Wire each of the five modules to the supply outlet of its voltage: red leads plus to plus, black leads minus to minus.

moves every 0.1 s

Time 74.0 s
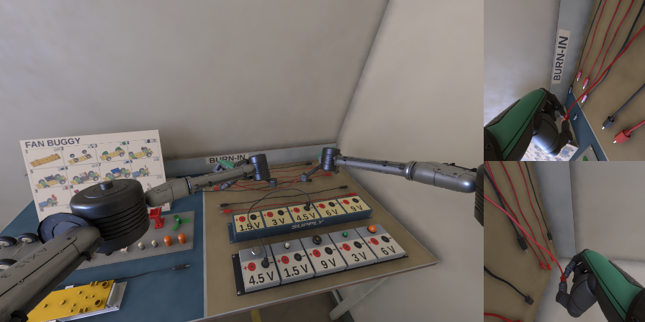C536 R593614392570570517484492598001t519534607i518557608m507545563r490543556l478541551e596549290 L479615365436576490518503402001t518466607i518443609m506455563r490457556l478458551e447567296 E500531

R497448492504507516500t501517490i503485490 L515449484505498485500t502481488i504518487
R498448491504508516500t502519488i504483488 L516448482504497484500t503478486i505520485e481485503
R499449490504508516500t502522486i504480486 L518449479504497484500t503476484i505522483e485487502
R500450489504508516500t503524484i505478483 L519449477504497484500t504474481i506524480e488482503
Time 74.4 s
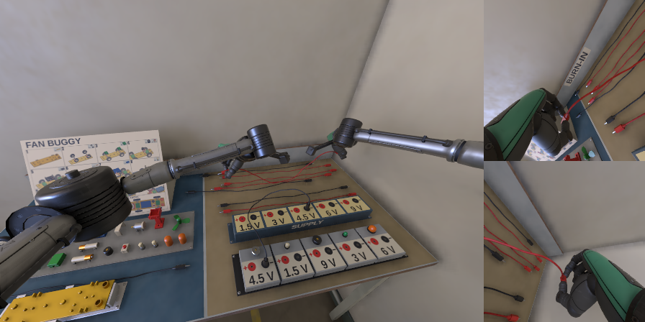C536 R592594389554583515497485599001t518535607i519557609m507545563r490543556l478541551e604539284 L486595358455589495522505403001t518465607i519443609m506455563r490457556l478458551e439561297 E500531

R500453488504508516500t503526482i505476481 L521454474505497483500t503473480i506525479e490482503
R500457486505508517500t504527480i506475479 L522457472505497483500e491480503
R500463485505508517500t503526481i505477481r499501499 L525463470505498482500e492478502
R499470484505509517500t502522485i504480485m500501499l500501499 L526469469504498482500e493475502
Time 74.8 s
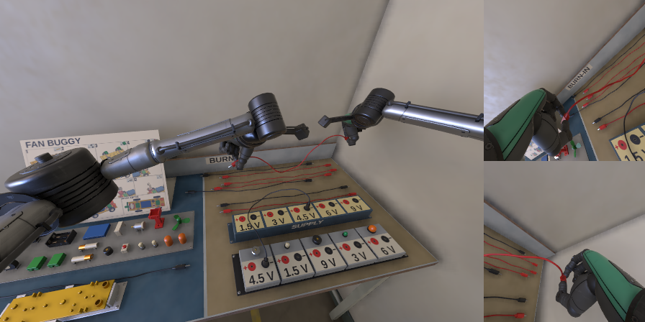C536 R591578383534593516512479597001t519535607i519557609m507545563r490543556l478541551e612535276 L497579347478597502526508404001t518465607i519443609m506455563r490457556l478458551e434553298 E500531

R499477484504509518500t502521486i504481486 L528478468504498482500e493474501
R499485483504508518500t501517489i503484489m500501498r500500499 L529486467504497482500e496476501
R499491483505508518500t501513492i503487492m500500499 L531493468505497481500e497476500
R499498482505509517500 L533499468505497481500e501478500
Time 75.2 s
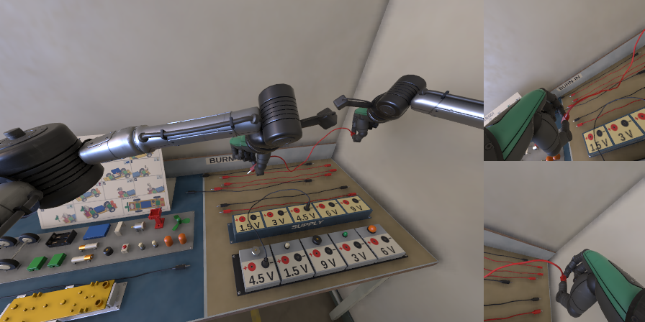C536 R590573376512597519529478593002t519535607i518557609m507546561r490543555l478542550e617534269 L510574334503600509532508405001t518465607i519443609m506455563r490457556l478458551e433543298 E500531

R500504481504509517500i503487492m500499501 L534506469505498482500e505488501
R501508481505508518500 L535512470505498482500e511502502
R503513481505508518500 L537518473505498482500t503477483i505523482m500499499r500500499e516515502
R504517481505508518500 L539521475505498482500t502481487i504520486m500499498r500499498l500499499e519521502
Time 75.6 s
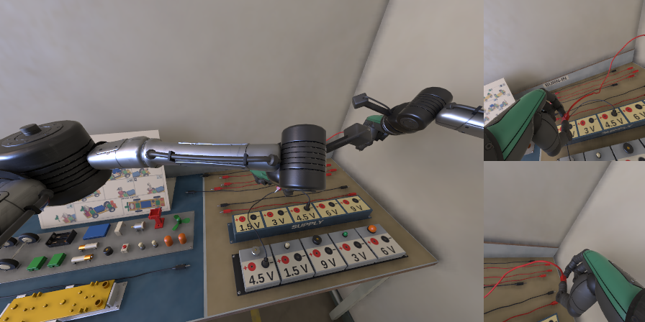C536 R590576370493597525543481588001t519534607i518557609m507545562r490543555l478542550e623538259 L524578324524596516536507407001t518465607i519443609m506455563r490457556l478458551e436542299 E500531

R505523481504508517500 L539527477505498481500t501485491i503516490m500499498l500499498e520525501
R506528481504508517500 L538533480505498481500t501487492i502514491m500500499l500500499e520527500
R506531483505508518500 L537537483505498482500l500501500e522536496
R506536484505508518500 L534541485505498482500t502486491i502515490m500500501r500500501l501501501e520539493
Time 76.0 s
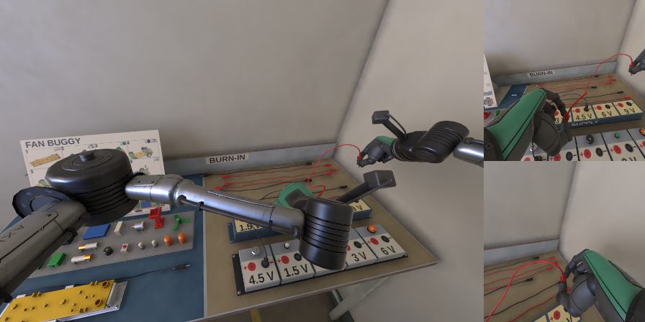C536 R592588362470589534558489580001t519534607i518557609m507545562r490543555l478542550e627542248 L542592316549584525541504409001t518465606i521443609m506454561r490456554l478458550e445554299 E500531

R506541486505508517500 L530546488506498482500t502483489i501517488e515541491
R506545488504508516500 L525549491506498483500t502480488i502519486r500501501e510549485
R504544491503507514500 L519548493505499485500t503478485i504521484e504555479
R503540494503505511500 L513544495503499488500t504475483i505523482e499552476
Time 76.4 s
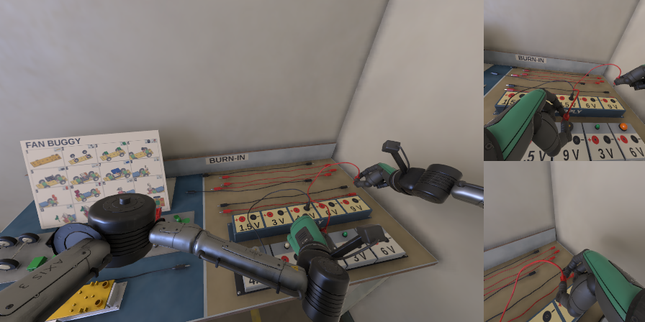C536 R593605358456579542568499574001t519534607i518557609m507545562r490543555l478542550e629545243 L553610313565569532543501410001t517465606i519443609m506454562r490457556l478458550e450573293 E500531

R501535495502503506500 L507538497502499493500t505473480i506525479e498542478
R501529497 L503531499e499531481
R501522499 L501523500t505475482i506524480e498521485
R500517500500500500500 L500517500t504479485i505521484r500499499l500499500e498515489
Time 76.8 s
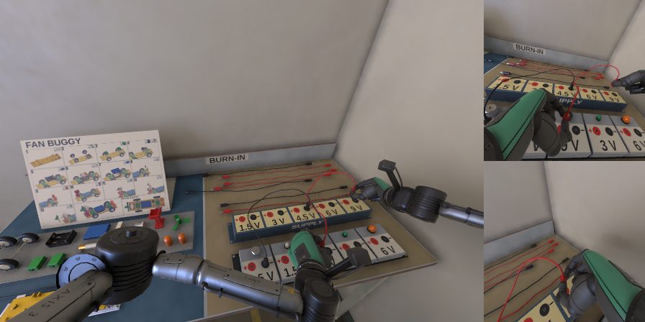C536 R594617357454577544569500573001t519534607i518557609m507545562r490543555l478542550e628547244 L554622313568566534544500410001t518465607i518443609m506454562r490457556l478458550e450586285 E500531

R500511500 L500511500t503482489i504517488m500500498r499499498l500499499e498512491
R500505500 L500506500t502487492i503513491m500500499e498510493
R500501500 Lr499500500e498508493
L499501500t501486492i503513492m500500501r500500501l500501501
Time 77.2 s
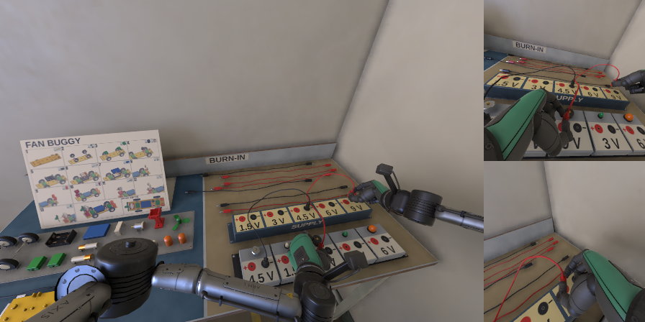C536 R594619357454577544569500573001t519534607i518557609m507545562r490543555l478542550e628548245 L554624313568566533544500410002t519466607i518444608m506454561r489456555l478457549e449591282 E500531

hold
hold
hold
Rt500513492r500500501l501500501
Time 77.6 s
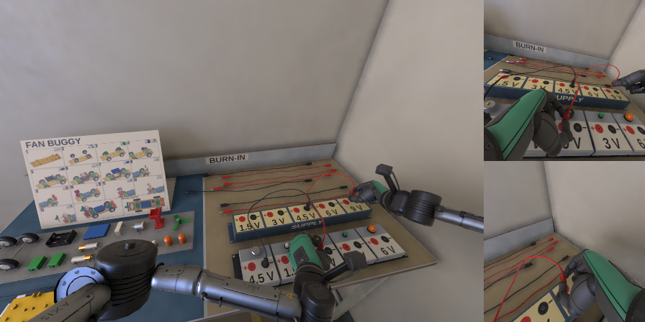C536 R594619357454577544569500572001t519534607i518557609m507545562r490543555l478542550e628548246 L554625313568566534544500410002t518466607i518443608m506454562r490456555l477458550e449591282 E500531

hold
hold
hold
hold
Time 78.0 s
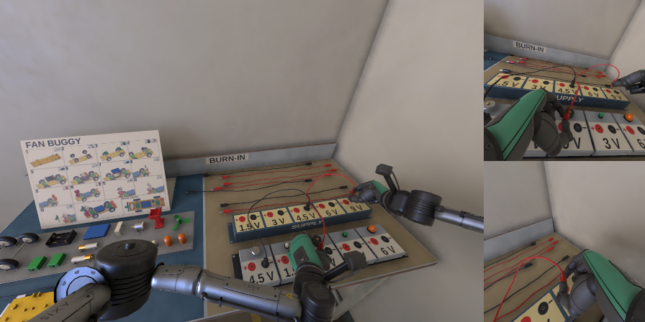C536 R594619357454577544569500572001t518534607i518557609m507545562r490543556l478542551e628548246 L554625313568566534544500410002t518466607i518443609m506454562r490456555l477458550e449591282 E500531

hold
hold
R501504500504500499500 L502503502503500502500
R501507501508500498500 L503507504505500503500
R500508500507500499500t501515492i503486490 L503507503505500502500
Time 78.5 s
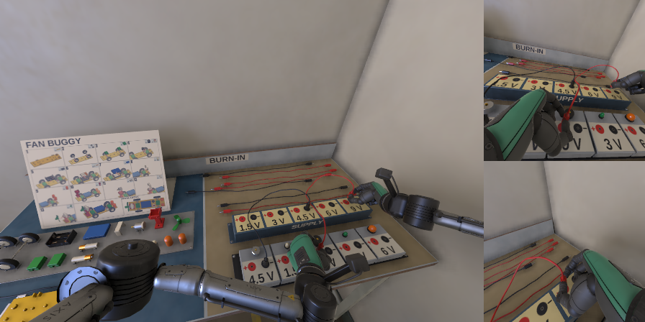C536 R594620358455575547569496572001t518534607i518557609m507545562r490543556l478542551e628549246 L555626314566566536544504411002t518466607i518443609m506454562r490456555l477458550e451591282 E500531

R500505500t501513493i503487491 L501506501
R500504500 L500504500
R499504500 L499504500
R499504500 L500503499
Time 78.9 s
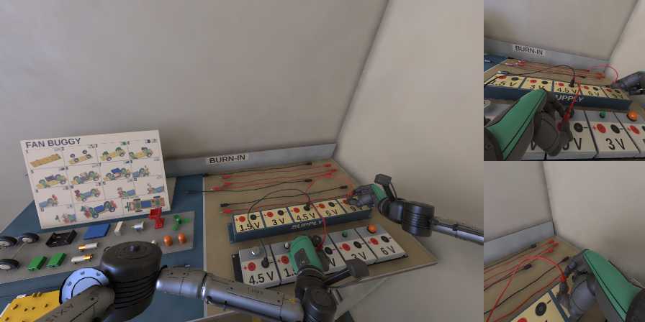C536 R594622358455574550569494572001t518534607i518557609m507545562r490543556l478542551e628550246 L555628314566566537544506411002t518466607i518443609m506454562r490456555l477458550e451592281 E500531

R500503500 L500502500
L500502500499500502500t500485491i503514491m500501501
R500501500 L499502500498500504500t501482489i504517489
L499501500497500506500t501480487i504519487
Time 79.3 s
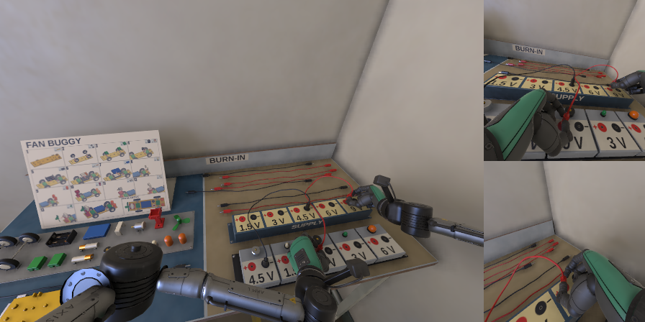C536 R594623358455574550569494572001t518534607i518557608m507545562r490543556l478542551e628550247 L555628314564567537544506411001t518466607i518443608m506455562r490456555l477458550e452592281 E500531

L499501499497500506500t502477485i505521484
L500501500497500506500t502475483i505523482
Rt501516491i504484490 L500502500498500505500t503473480i506525479
Rt501519489i504482487
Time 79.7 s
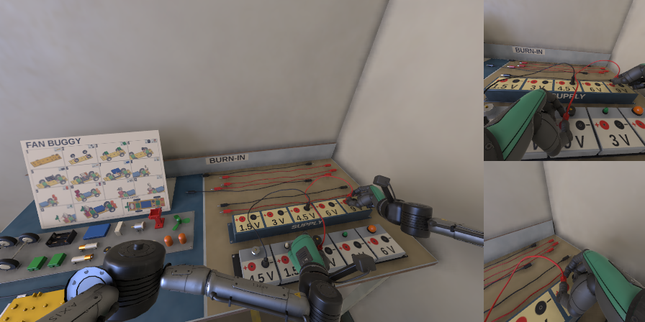C536 R594623358455574550569494572001t518534607i518557608m507545562r490543556l478542551e628550247 L555629314559573534544506410001t518465607i519443609m506455563r490456555l477458550e454591282 E500531

Rt501516491i504484489r500500499 L499502500499499502500
Rt501519489i504482487
Rt502521487i505480485
Rt502524484i505478482 L499502500500500500500
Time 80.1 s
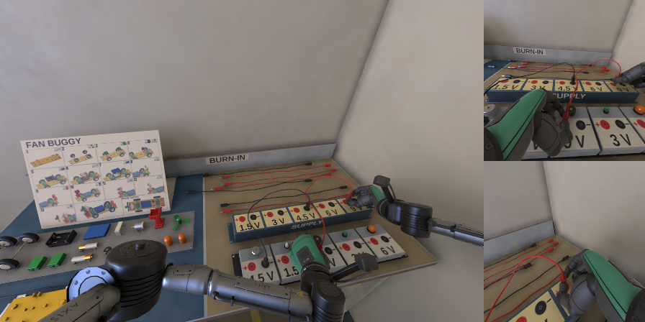C536 R594623358455574550569494572001t518534607i518557608m507545562r490543556l478542551e628550247 L555629314558574534544506411001t518465607i519443609m506455563r490456555l477458550e454591282 E500531

Rt503526482i506476480
Rt503527481i506475479
R500500501498500499500 L498502500500500498500
R500501501497500499500 L498503500500500496500
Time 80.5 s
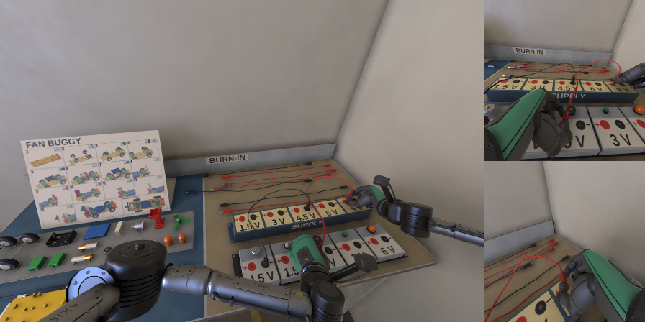C536 R594623358455575549569494572001t518535607i519557609m507545562r490543556l478542551e628550247 L555629314559574534544506410001t518465607i519443609m506455563r490456555l477458550e454591281 E500531

R500502501498500499500t502525482i505476480 L498505500500500496500
R500505500500500499500t502521486i505479484l500500499 L498507500
R500507500t502523484i505478482 L499509500
R500509500t502525482i505476480 L500510500500500501500
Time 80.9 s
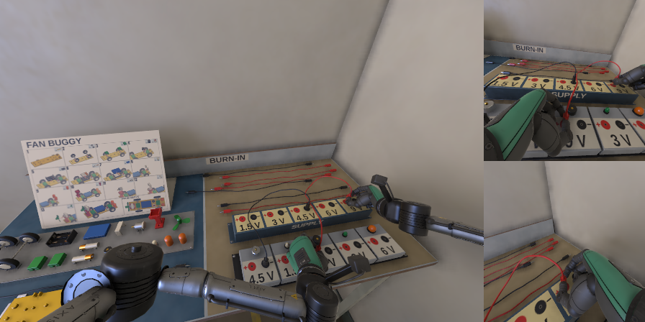C536 R594624358456576548569494572001t518535607i519557609m507545562r490543555l478542550e628550248 L555630314561571534544505410001t519465607i519443608m506455563r490456555l477458550e452592281 E500531

R500509500500500499500t503527481i506475479 L500509500
R500510500l500500501 L500510500
R500511500500500499500 L500512500500500501500
R500512500 L501511501501500501500
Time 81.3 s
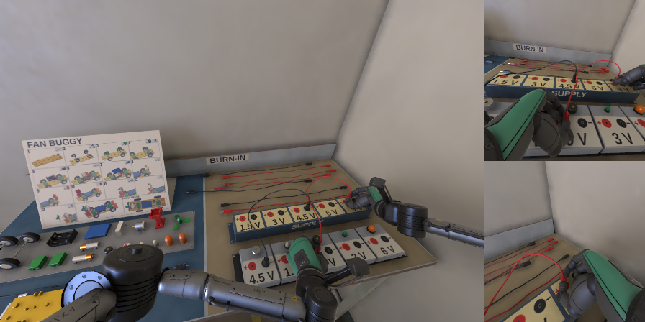C536 R594625359457576549569492572001t519535607i519557608m507545562r490543555l478542551e628551249 L555632314561571535544506411001t520465606i519443608m506455563r490456555l477458550e453593281 E500531

R500513500500500500500 L501511501
R500514500 L501511501
L501511501
hold
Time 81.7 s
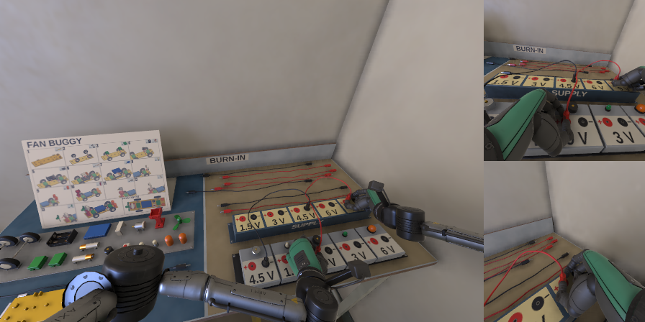C536 R594628358457575550569492572001t519535607i519557608m507545562r490543555l478542551e627552249 L554632314560572536544507411001t520465606i519443608m506455563r490456555l478458550e453593281 E500531

hold
hold
hold
hold
